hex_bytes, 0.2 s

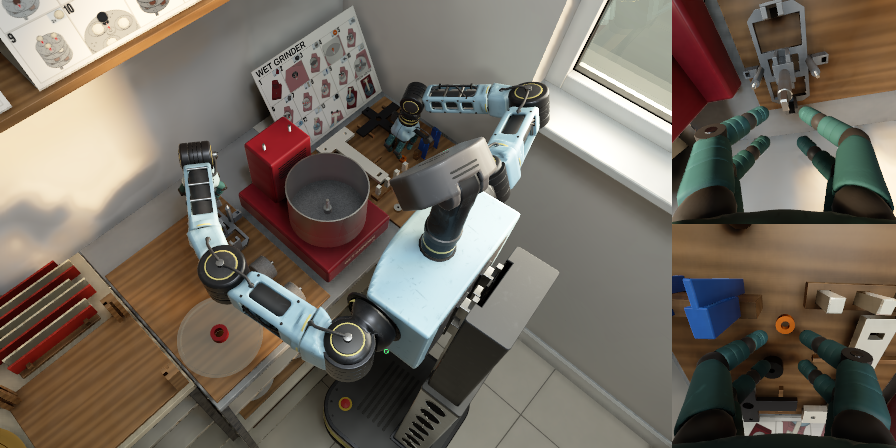R 207 1257 1045, -7 100 6, -67 0 -75, 32, tips 19 -24 131, 19 24 131, -19 24 131, -19 -24 131. L -334 1130 778, -15 97 21, -83 0 -56, 30, tips 19 23 131, 19 -23 131, -19 -24 131, -19 23 131. Base. Camera 1311, 1 85 52, 100 -1 0

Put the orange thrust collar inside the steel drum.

81980B8CA800800800BE480080F7F48007ED7F48007E57F48008287F4800800800800800800BBA800800800800800800800800800800800800800800800
